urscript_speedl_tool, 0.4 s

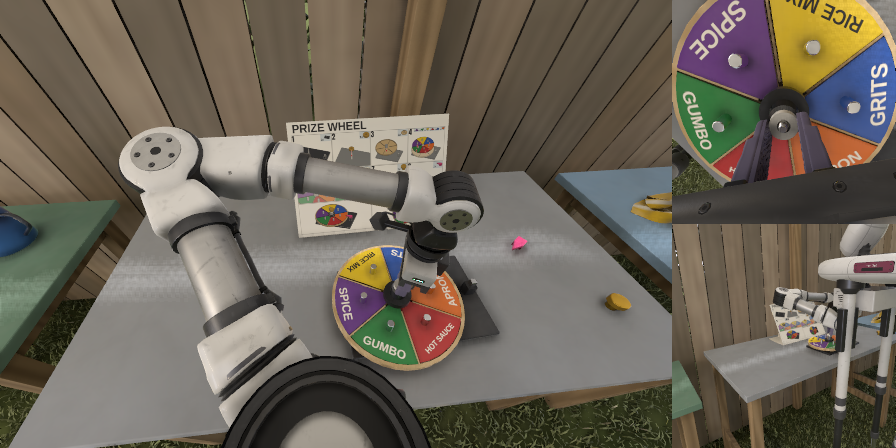R 134 449 257, -9 100 3, 30 0 95, 26. Base. Camera 548, 0 73 68, 100 0 0

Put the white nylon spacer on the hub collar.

speedl(in_tool([-0.001, 0.000, 0.017, 0.00, 0.00, 0.00]), a=5)
rq_move(221)
set_base([0.000, 0.000, 0.000])
